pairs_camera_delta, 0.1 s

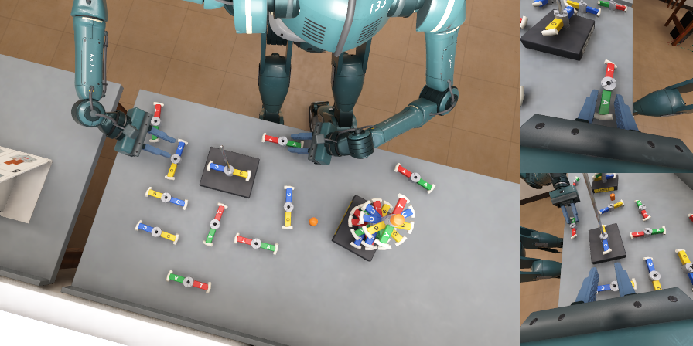R -240 -68 997, 71 32 63, -26 95 -20, 30. L 101 -88 1130, -77 -6 63, 24 -95 20, 30. Base. Camera 1110, 1 -20 -98

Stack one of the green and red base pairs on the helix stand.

L: position x=-3 y=+0 z=+6 rotation rx=-0.1 ry=+0.0 rz=+0.0 | base forward=+0 left=+0 turn_left=+0.0
